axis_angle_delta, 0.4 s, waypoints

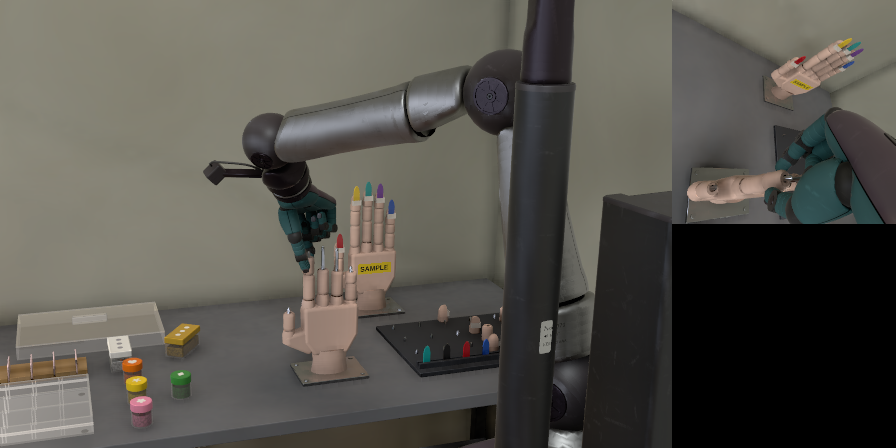R 513 142 194, -10 -15 -98, 79 -61 1, 8, tips 15 31 124, 15 62 126, 7 45 63, -10 42 56, -22 42 51. Camera -708 657 616, 88 -40 -27, -42 -91 1

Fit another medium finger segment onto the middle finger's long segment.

position: 0.0 0.0 0.1; gripper: 1.6; thumb: 0.0 -0.6 0.0; index: 0.0 0.8 0.0; middle: 0.0 -0.1 0.7; ring: 0.0 -0.2 0.6; little: 0.0 -0.2 0.4
